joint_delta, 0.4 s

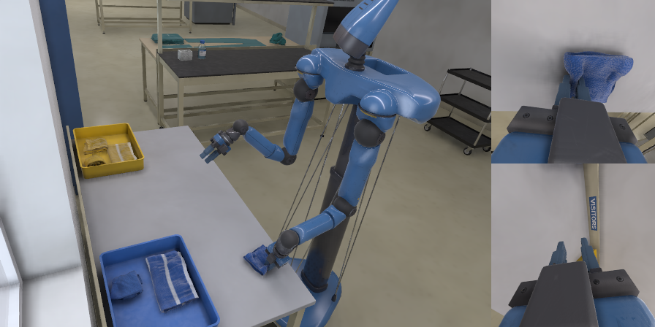R joints 12 -2 131 9 -80 -99, 539 -275 1128, 77 0 -64, 64 0 77, 31. L joints 10 -6 95 18 -88 4, 409 202 842, 8 -30 -95, 23 -92 31, 15. Torso joints 796. Base. Camera 1098 1067 2045, -42 -73 -54, -89 44 11

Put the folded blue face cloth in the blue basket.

R500501499500500500500 L506500503507493496493 B500500500
